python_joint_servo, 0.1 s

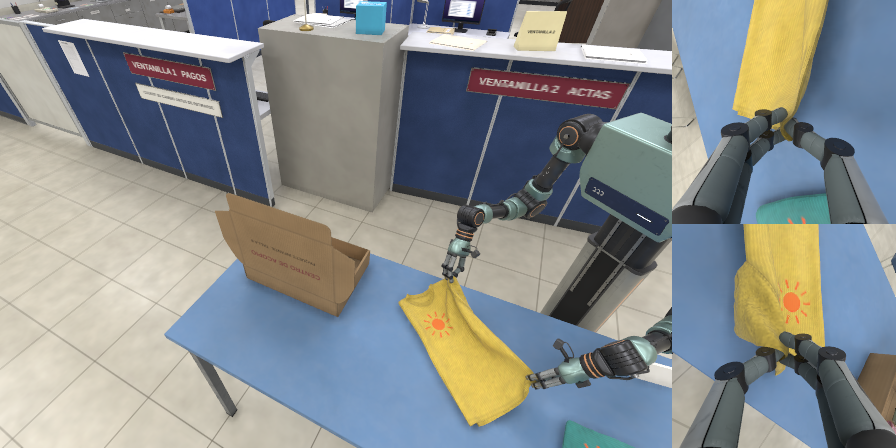R joints -2 9 108 29 -76 3, 512 -192 126, 46 36 -81, 88 -8 46, 0, tips 0 -6 145, 12 3 147, -12 0 145. L joints 0 10 103 31 -73 2, 524 206 110, 47 -35 -81, -88 -9 -47, 0, tips 0 8 146, 12 -4 148, -12 -1 146. Torso joints 829. Base. Camera 1208 374 1122, -30 -68 -67, -91 42 -2
right.servo_j([-0.030, 0.151, 1.877, 0.509, -1.325, 0.045])
right.gripper.move(0.000)
right.move_thumb(0.000, -0.006, 0.145)
right.move_index(0.012, 0.003, 0.147)
right.move_middle(-0.012, 0.000, 0.145)
left.servo_j([-0.005, 0.180, 1.794, 0.538, -1.266, 0.028])
left.gripper.move(0.000)
left.move_thumb(0.000, 0.008, 0.146)
left.move_index(0.012, -0.004, 0.148)
left.move_middle(-0.012, -0.001, 0.146)
torso.move(0.829)
base.move(0.000, 0.000, 0.000)

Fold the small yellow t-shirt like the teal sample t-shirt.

right.servo_j([-0.074, 0.147, 1.890, 0.497, -1.307, 0.036])
right.move_thumb(0.000, 0.025, 0.124)
right.move_index(0.012, -0.024, 0.131)
right.move_middle(-0.012, -0.022, 0.131)
left.servo_j([-0.034, 0.180, 1.796, 0.536, -1.255, 0.020])
left.move_thumb(0.000, -0.024, 0.125)
left.move_index(0.012, 0.025, 0.131)
left.move_middle(-0.012, 0.021, 0.132)
